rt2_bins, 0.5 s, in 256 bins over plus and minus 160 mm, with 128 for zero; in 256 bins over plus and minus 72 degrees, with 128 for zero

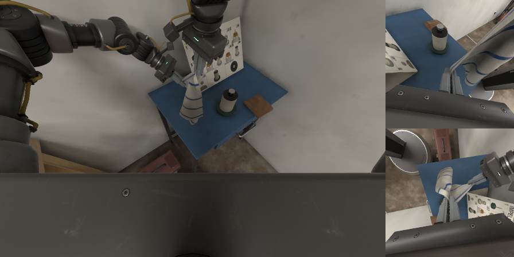R 473 -19 1160, 12 8 -99, 75 65 14, 3. L 579 43 1009, -19 -72 -67, -97 25 0, 2. Base. Head 0 62. Camera 115 0 1437, 47 0 -88, 0 -100 0

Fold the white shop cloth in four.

0 128 128 128 128 128 128 242 132 130 123 128 128 128 255 128 128 128 128 128
